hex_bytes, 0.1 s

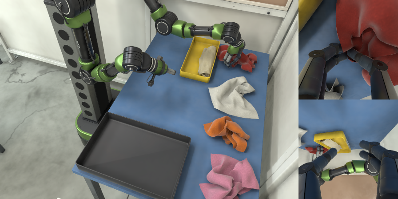R 71 743 824, 32 71 63, -90 3 43, 45, tips 0 -32 146, 12 31 147, -12 31 147. L 453 877 1022, 0 100 0, 92 1 39, 0, tips 0 6 142, 12 -8 145, -12 -7 144. Base. Camera 892, 0 75 66, 100 0 0

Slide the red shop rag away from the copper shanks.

800800800800800800A4F800800800800800800800800800800800800800800800FFF8007F180280080D803800800800800800800
